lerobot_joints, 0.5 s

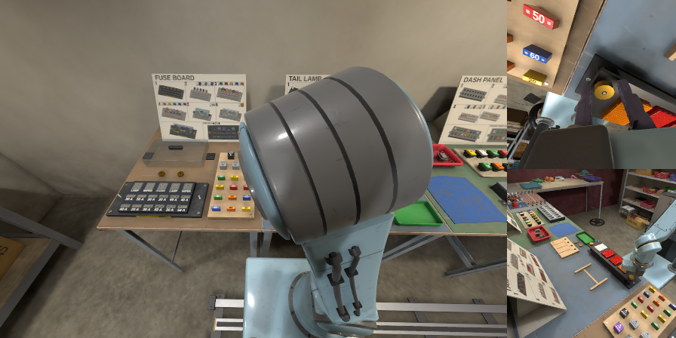R joints -85 19 -71 135 15 49 -60, 353 132 72, 0 0 -100, 64 -76 0, 35. Torso joints 431. Base. Camera 18 186 575, 66 1 -76, 2 -100 0
{"j1.pos": -84.7, "j2.pos": 19.2, "j3.pos": -71.0, "j4.pos": 134.8, "j5.pos": 15.1, "j6.pos": 49.1, "j7.pos": -59.7, "grip.pos": 49, "t1.pos": 430.7, "forward.pos": 0.0, "left.pos": 0.0, "turn_left.pos": 0.0}

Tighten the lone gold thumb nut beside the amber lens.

{"j1.pos": -82.4, "j2.pos": 17.9, "j3.pos": -68.6, "j4.pos": 134.8, "j5.pos": 13.2, "j6.pos": 48.3, "j7.pos": -64.5, "grip.pos": 20, "t1.pos": 431.0, "forward.pos": 0.0, "left.pos": -0.2, "turn_left.pos": 0.0}
